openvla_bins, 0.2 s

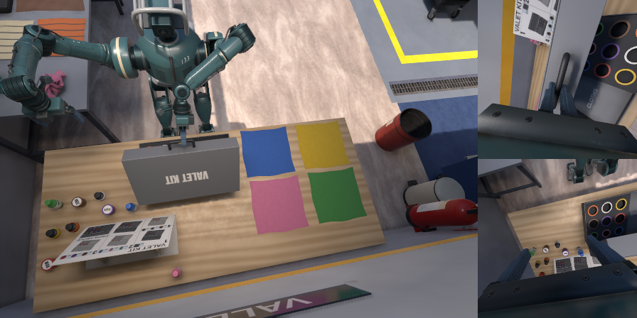R -643 -137 883, -10 31 94, 98 -14 15, 110. L -229 -74 1005, -6 88 48, -20 -48 85, 12. Base. Camera 1287, 10 -31 -94

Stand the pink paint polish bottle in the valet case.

128 128 128 128 128 128 255 126 119 137 129 130 127 19 128 128 128
